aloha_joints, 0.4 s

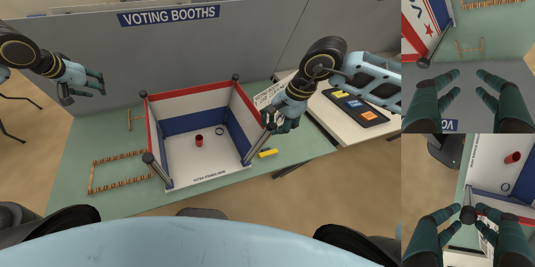R joints 100 61 -90 117 -82 95 -158, 417 -222 367, 0 0 -100, 82 57 0, 24, tips 18 -20 131, 19 21 131, -19 20 131, -19 -20 131. L joints 72 88 -55 119 78 -80 -46, 486 399 432, 52 8 -85, -23 97 -5, 28, tips 18 22 131, 19 -22 132, -19 -22 131, -19 22 131. Torso joints 763. Base. Camera 124 6 730, 55 4 -83, 7 -100 0
[1.258, 1.542, -0.959, 2.072, 1.362, -1.402, -0.795, 0.25, 0.018, 0.022, 0.131, 0.019, -0.022, 0.132, -0.019, -0.022, 0.131, -0.019, 0.022, 0.131, 1.740, 1.061, -1.575, 2.050, -1.431, 1.658, -2.749, 0.22, 0.018, -0.020, 0.131, 0.019, 0.021, 0.131, -0.019, 0.020, 0.131, -0.019, -0.020, 0.131, 0.763, 0.000, 0.000, 0.000]

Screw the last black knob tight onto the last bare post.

[1.258, 1.542, -0.959, 2.072, 1.362, -1.402, -0.795, 0.25, 0.018, 0.023, 0.131, 0.019, -0.022, 0.132, -0.019, -0.022, 0.131, -0.019, 0.023, 0.131, 1.739, 1.061, -1.576, 2.050, -1.432, 1.657, -2.737, 0.13, 0.018, -0.014, 0.131, 0.019, 0.014, 0.131, -0.019, 0.014, 0.131, -0.019, -0.015, 0.131, 0.763, 0.000, 0.000, 0.000]
